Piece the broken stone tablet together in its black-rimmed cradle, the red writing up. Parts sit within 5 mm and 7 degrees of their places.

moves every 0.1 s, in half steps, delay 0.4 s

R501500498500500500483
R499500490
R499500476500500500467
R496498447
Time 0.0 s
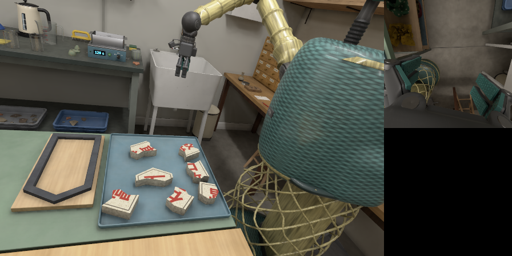C529 R506569510500600500509500600112e589462582

R495498416500498500500e448472447
R496498392e436468434
R496500382500498500500e429466422
R495500380500496500500e429468415
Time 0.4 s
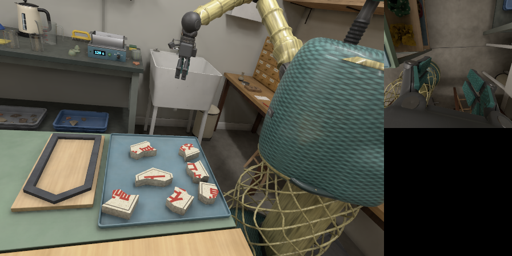C529 R506570506500600499509501600078e587461581

R494504377e430474409
R494510374497498501500e430480406
R494514374497498501500e432484403
R494518377e432490399
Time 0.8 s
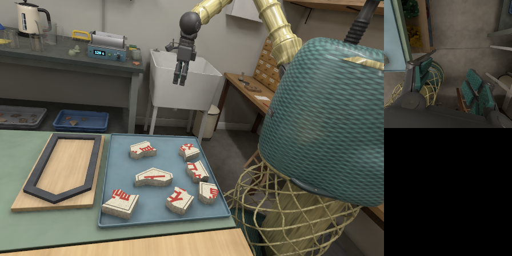C529 R505569483500600500507500600078e574453566

R494524377499498502500e434498397
R493528376499496502500e436504394
R494532377e438508390
R494532377497498501500e445512390
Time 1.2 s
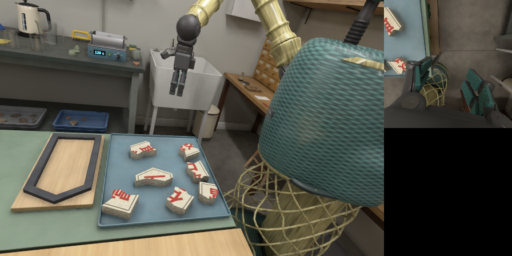C529 R504572456500600500505500600078e558448544

R494532377497498501500e450518391
R494534377497498501500e452524390
R493532379497498501500e460526393
R494532377499496502500e464532391
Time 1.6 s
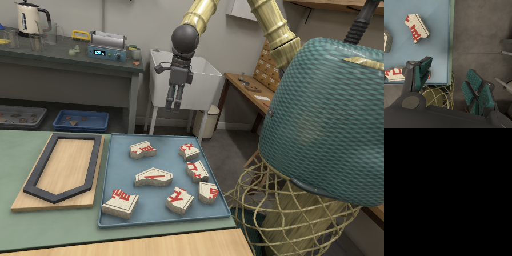C529 R503579426500600501503499600078e541449514

R494530377e467536393
R493528383e473536399
R494526396497498501500e481536411
R495522416e487530429
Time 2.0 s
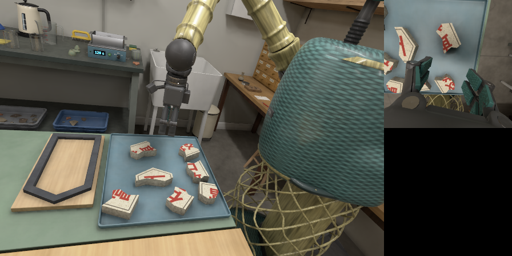C529 R502586399500600500501500600078e532455489

R496516440e491524449
R496510466
R499506487
R499502497
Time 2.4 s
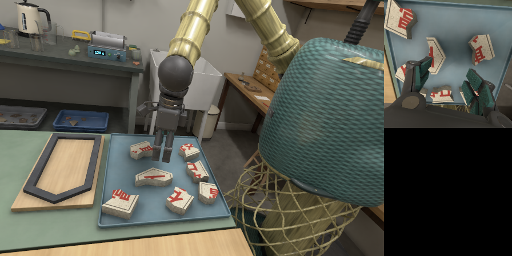C529 R501592376500600500500500600078e527463469

hold
hold
R500516500
R498532499500500500487
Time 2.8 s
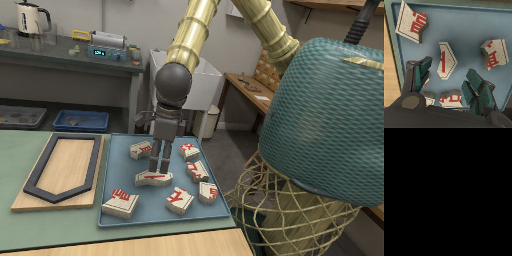C529 R501594372500600500500500600078e527465465

R499544497
R499546497e487526484
R498542499e487526487
R499534502e492518487
R500520500e494512491
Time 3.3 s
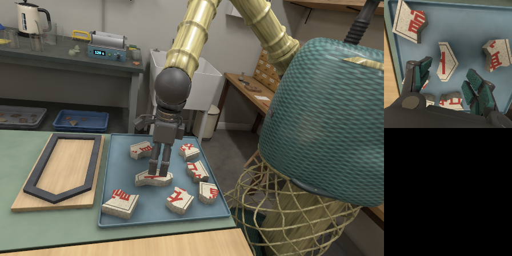C529 R501598372500600499500501600078e526466463

R501508498
hold
R502502501
R502500501500500500471
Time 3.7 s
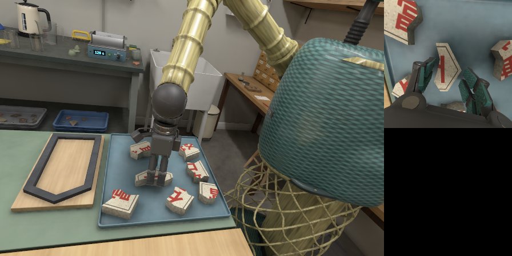C529 R500607371500600499500501600065e524471460

R500500500
hold
hold
hold
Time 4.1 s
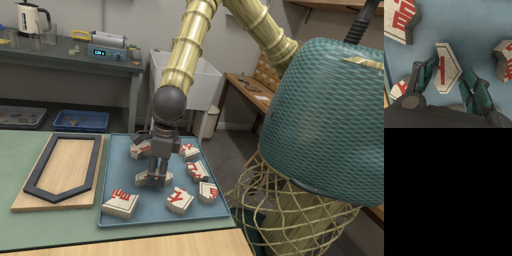C529 R501608371500600499500501600064e523472460

hold
R501486498
R500470500500498500500
R496450499500492500500
R489440495500484500500e504486527
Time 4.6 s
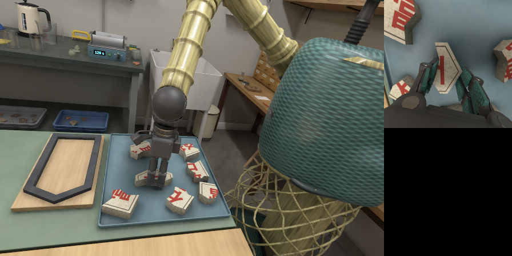C529 R500608371500600499500501600049e523472460

R475446491500466500500e490506529
R464464486500448500500e477528528
R452480483500432500500e467548521
R447492479500424500500e464558515
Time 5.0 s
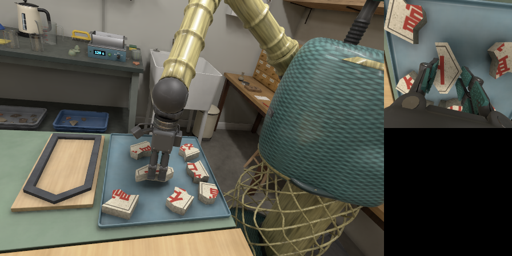C529 R500600371500600499495501600049e524469462

R445496478500420500500e466562509
R445498478499418502500e469562504
R445500478499420502500e474560500
R445500478499420502500e477556495
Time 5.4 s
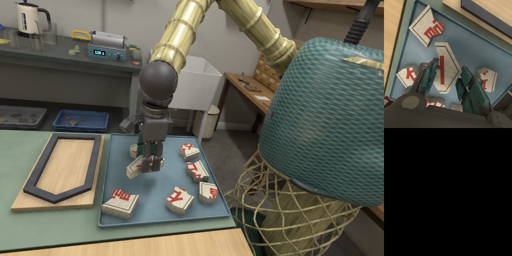C529 R491593368500600500454501589049e520474468

R447500479501420503500e479554491
R447498479501420503500e483552486
R447498479500420500500e485552483
R445498478500420500500e488550478
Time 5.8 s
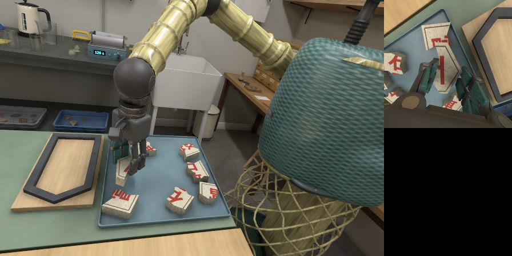C529 R479593363501600500411501546049e513488469

R443498477499418502500e490548475
R445500478499418502500e493546474
R446498477499418502500e496542466
R448498478500418500500e499542461
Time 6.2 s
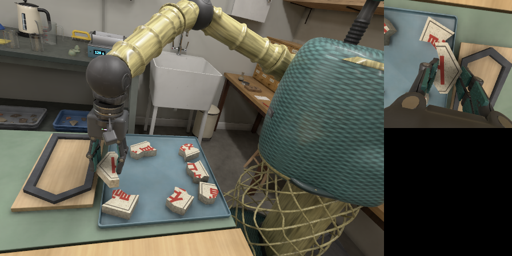C529 R465593358500600500402500479049e508503465

R445498478499418502500e500540457
R447500479499422502500e503536454
R453500481501428503500e505538456
R459504483501438503500e507534457
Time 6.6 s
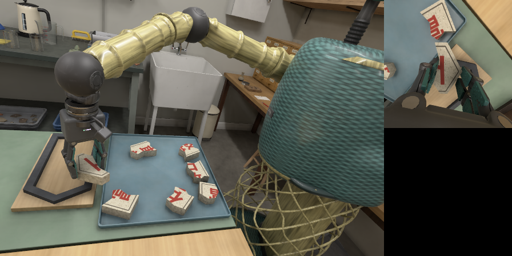C529 R454593353500600500427500431049e508511460

R469506485499454502500
R479508491499468502500
R491504496500482500500
R497502498500494500500
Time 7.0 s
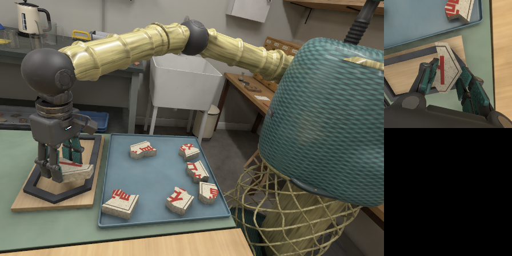C529 R442594349500600500481500402049e509522448

R501500498
hold
hold
hold
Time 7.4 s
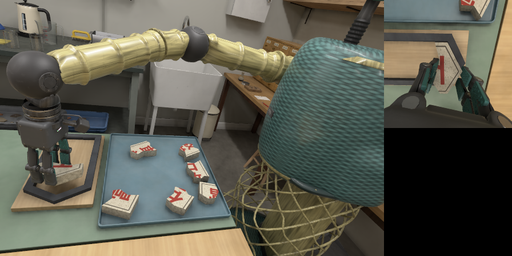C529 R438595348500600499497499400049e510524444

R502500501
R501504506500502500500
R500506507
R499508504
R502508501
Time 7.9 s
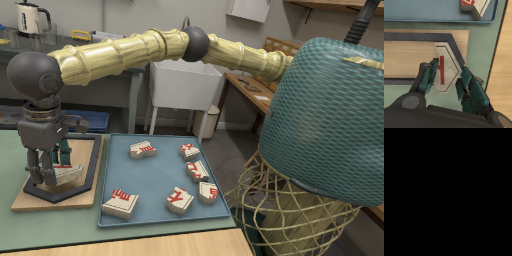C529 R439596347500600499497499400049e510524444

R501508498
R500508500
R500510500
R500508500
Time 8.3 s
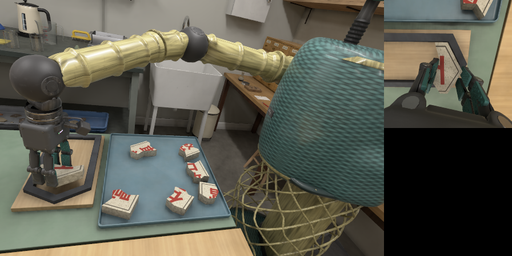C529 R439598348500600499496499400049e509525445

R502506501
R502506501
R500508500
R500508500
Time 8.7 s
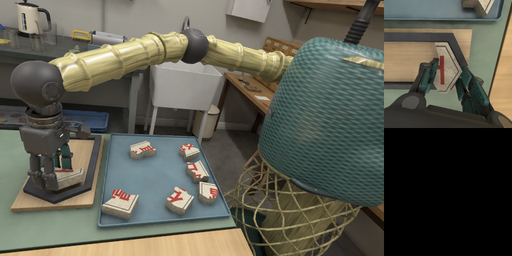C529 R439600348500600499496499400049e509526445

R500506500
R502506501
R502506501
R500508500
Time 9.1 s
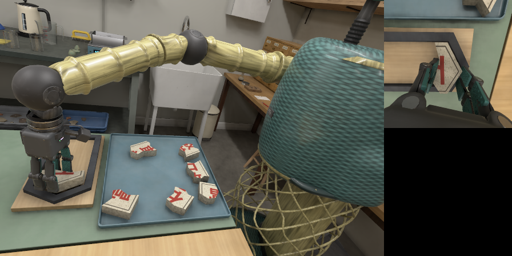C529 R439602348500600499496499400049e509527445

R500508500
R501506498
R500498500
hold
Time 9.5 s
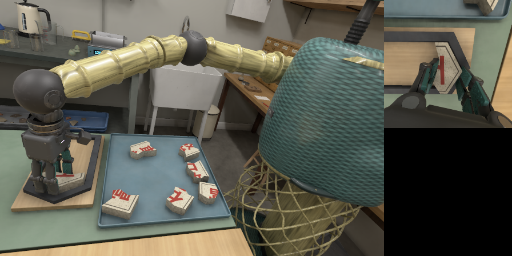C529 R439604348500600499496499400049e509528445

hold
hold
hold
hold
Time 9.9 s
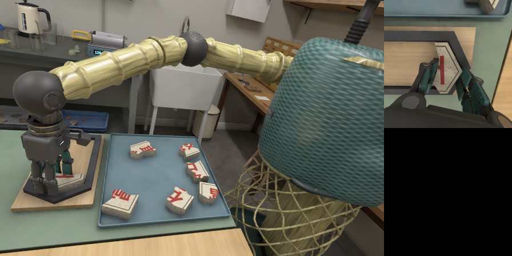C529 R438605348500600499496499400049e509529445

R503498499500500500510
hold
hold
R500500500
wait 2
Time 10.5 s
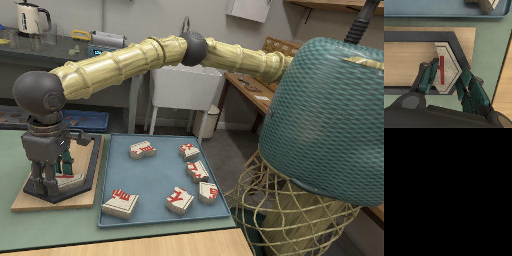C529 R439605348500600499496499400054e509528445

R500498500
R500486500
R502472501500502500500
R516460505500506500500
R535456513500512500500
R562464526500522500500e488446569
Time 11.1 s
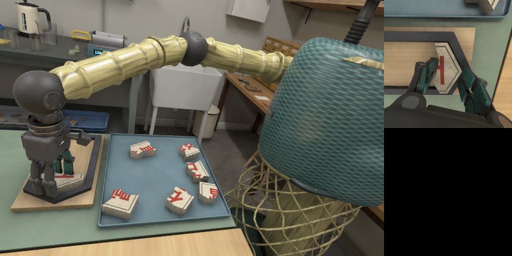C529 R439604348500600499496499400059e509528445

R588476534500532500512e488446585
R605488540500538500500e493442588
R614496541499540497525e498444580
R616500542499542497500e503446569
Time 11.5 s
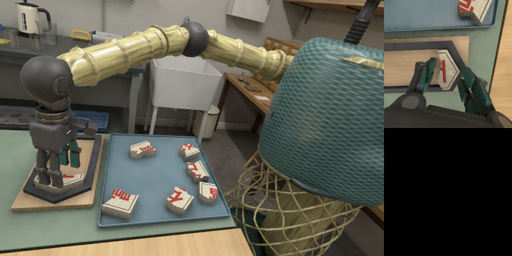C529 R446596351499600500486499401059e508518453

R617500543501542498500e507446562
R619500544499542497500e510448554
R619500544499542497500e513448549
R616500542501542496500e515450539
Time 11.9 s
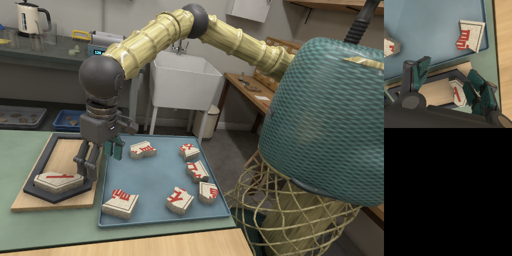C529 R470594360499600499457499410084e507505471

R616500542501542496500e518448531
R617500543501542498500e521446526
R616500542501542498500e523448520
R606502538501538498500e520454513
